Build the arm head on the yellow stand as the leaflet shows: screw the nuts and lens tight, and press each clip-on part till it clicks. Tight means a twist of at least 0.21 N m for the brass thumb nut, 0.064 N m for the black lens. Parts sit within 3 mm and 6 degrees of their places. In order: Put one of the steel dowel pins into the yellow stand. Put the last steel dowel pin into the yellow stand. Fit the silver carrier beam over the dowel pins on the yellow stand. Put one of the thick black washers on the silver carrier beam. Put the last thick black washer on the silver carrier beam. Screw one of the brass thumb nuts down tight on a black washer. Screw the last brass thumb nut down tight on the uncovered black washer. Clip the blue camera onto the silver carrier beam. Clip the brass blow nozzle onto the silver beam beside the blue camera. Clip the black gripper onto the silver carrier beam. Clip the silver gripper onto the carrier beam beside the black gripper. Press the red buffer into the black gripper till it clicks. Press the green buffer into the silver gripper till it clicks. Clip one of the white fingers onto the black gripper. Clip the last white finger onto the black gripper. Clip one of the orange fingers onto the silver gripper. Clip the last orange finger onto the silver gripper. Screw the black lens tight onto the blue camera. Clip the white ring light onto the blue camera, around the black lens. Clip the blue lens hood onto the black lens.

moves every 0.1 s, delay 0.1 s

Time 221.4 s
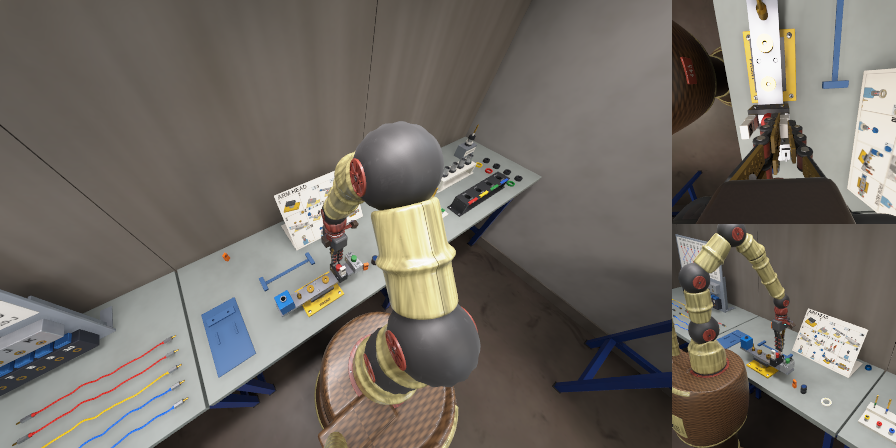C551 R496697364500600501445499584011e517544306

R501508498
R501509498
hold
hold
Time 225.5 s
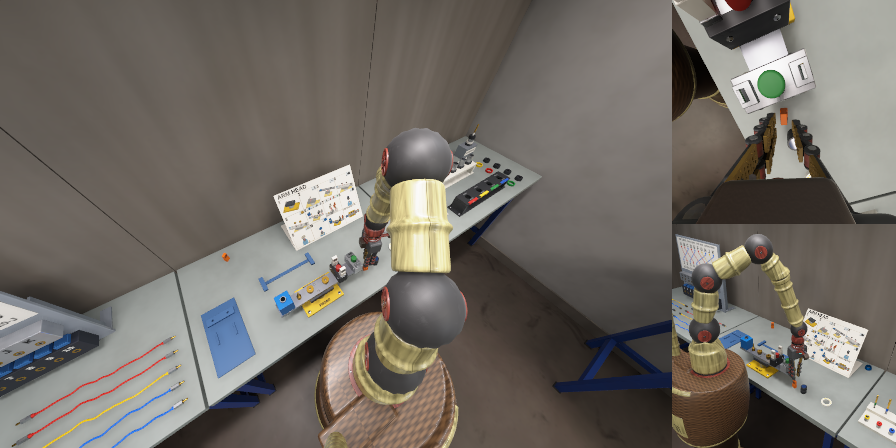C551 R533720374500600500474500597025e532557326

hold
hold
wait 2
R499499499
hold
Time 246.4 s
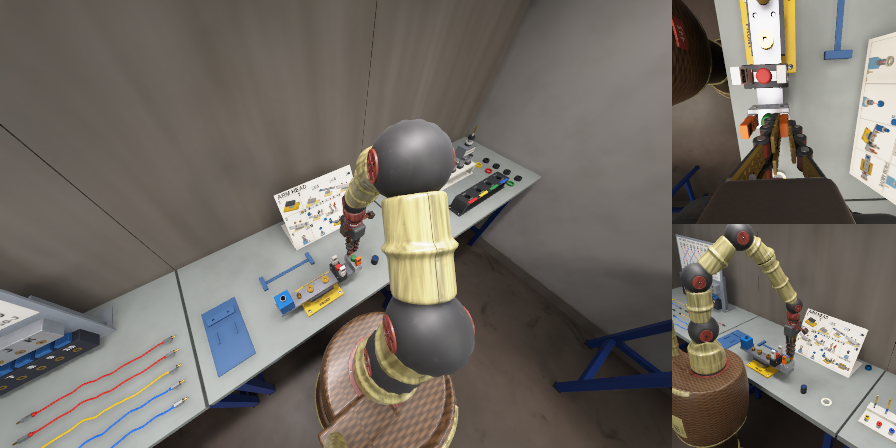C551 R513697375499600500444499583011e523546311

hold
hold
hold
hold
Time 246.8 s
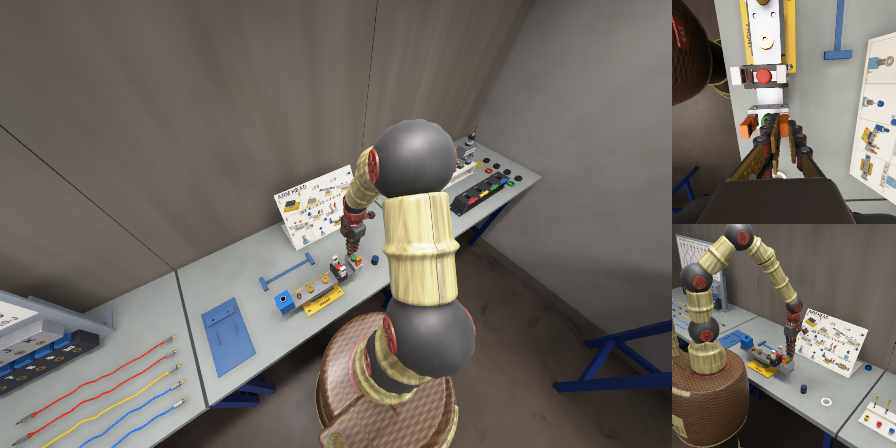C551 R513697375499600501444499583013e524546311

hold
R500499498500500500500
R500498498
hold
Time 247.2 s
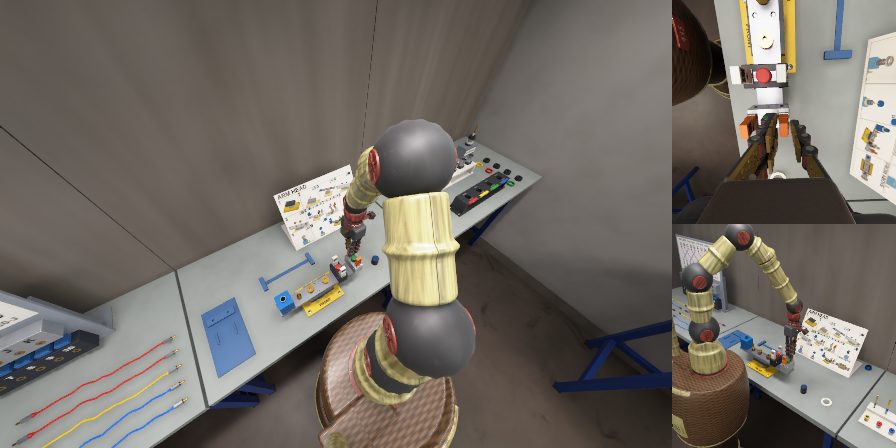C551 R513697375499600500444499583021e524546311

hold
hold
R500489499
R501478499
R501466499
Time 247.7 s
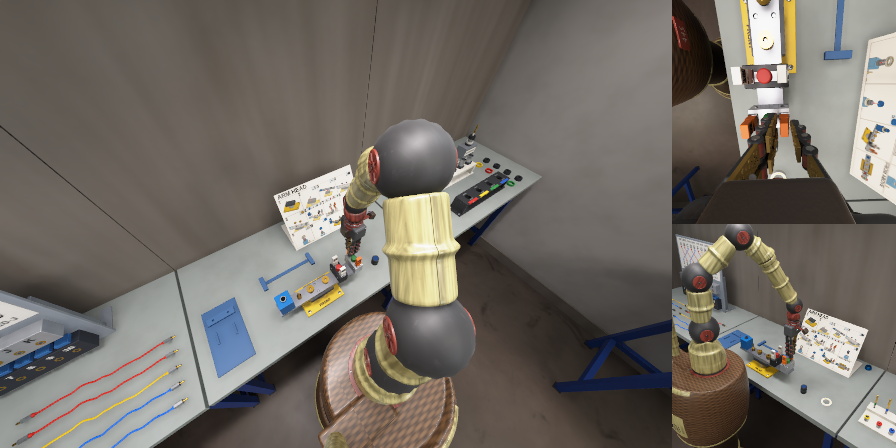C551 R513696375499600500444499583021e524545309

R503458499500500500525
R509449502
R517446504
R530455508
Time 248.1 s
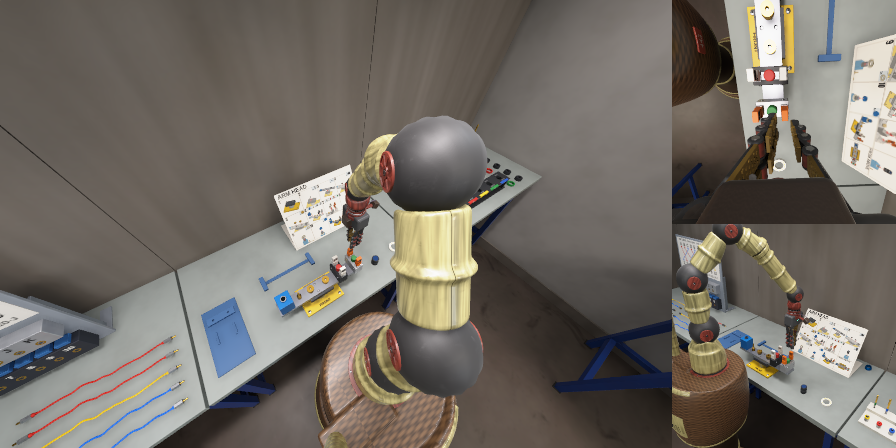C551 R516676375499600501444498583021e527538295

R541471511
R550491514499500499500
R552508514
R544527511
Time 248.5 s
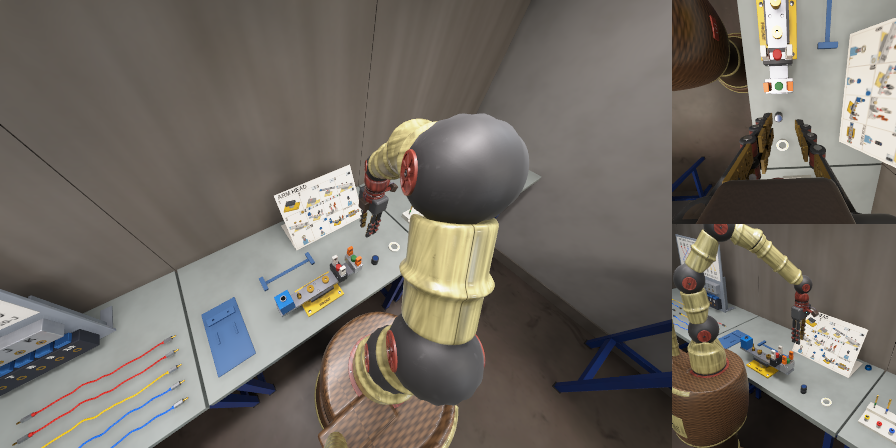C551 R533667381499600500444499583044e532537297

R532543508
R518556504
R508563500
R503567498
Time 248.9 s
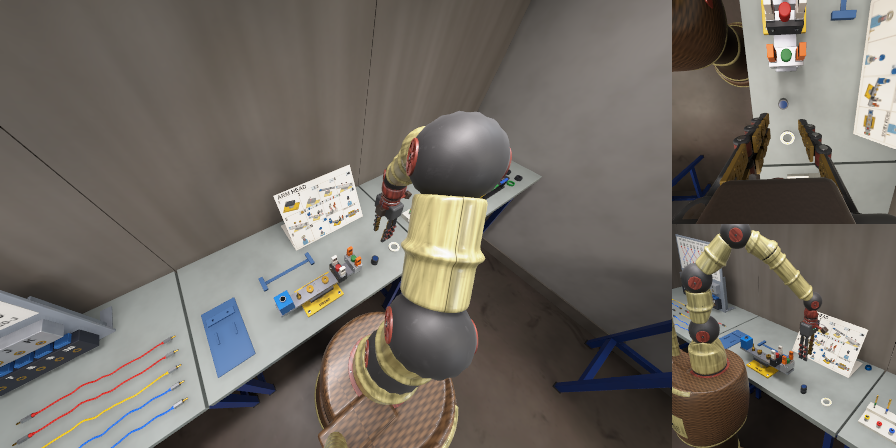C551 R544683384499600500444500583046e535543308

R501566498502500499500
R500563498
R500556498
R499542498
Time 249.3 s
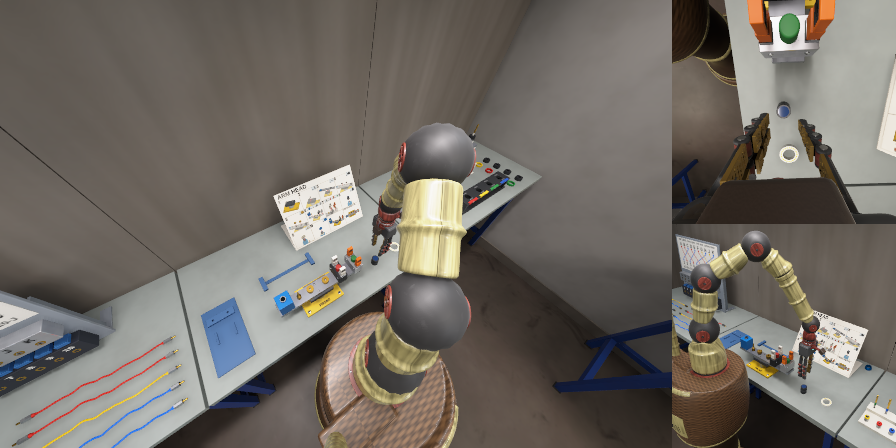C551 R545714384499600500444500583046e538559329

R499527498
R499512498
R500503498
hold
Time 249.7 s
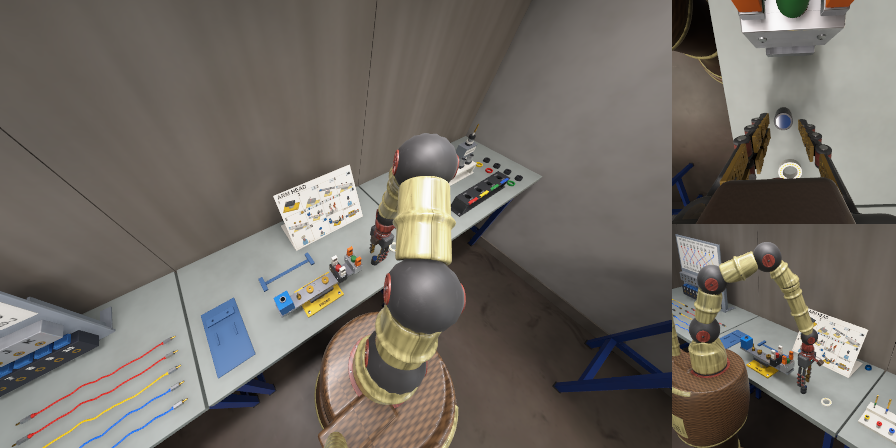C551 R544724384500600501444499583046e538563333

hold
R500506499
R500514499
R500522498
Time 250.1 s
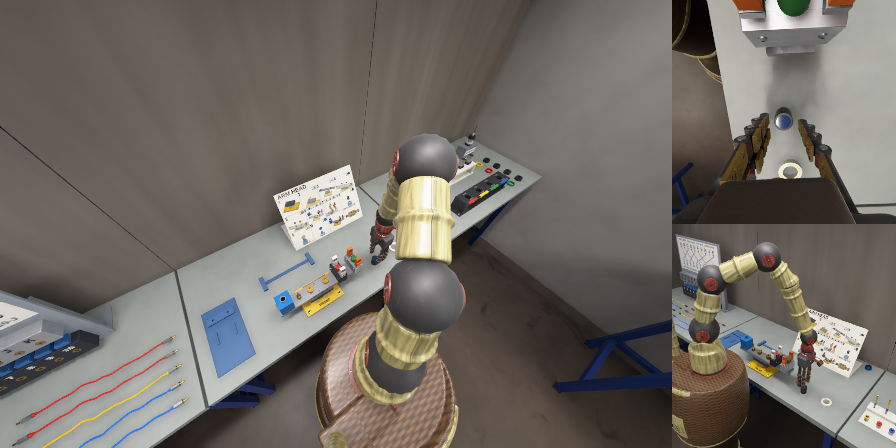C551 R545725384500600501444499583046e539564334

R500524498
R499519498
R499511498
R500504498
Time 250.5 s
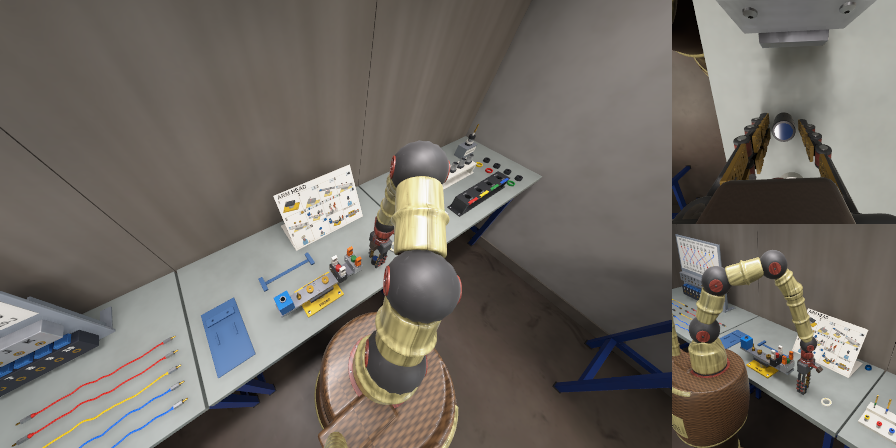C551 R544735383500600501444499583046e539572339

hold
R500498499
R499498499500500500477
hold
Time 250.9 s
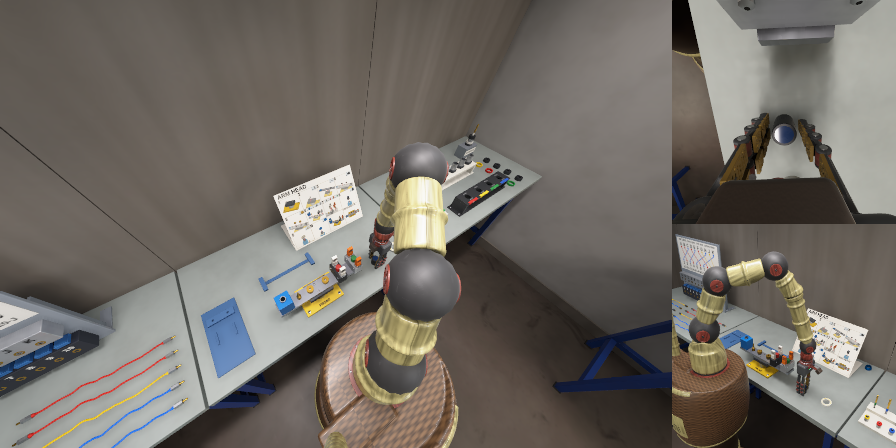C551 R545736384500600501444499583046e540572340

R500499499
hold
hold
hold
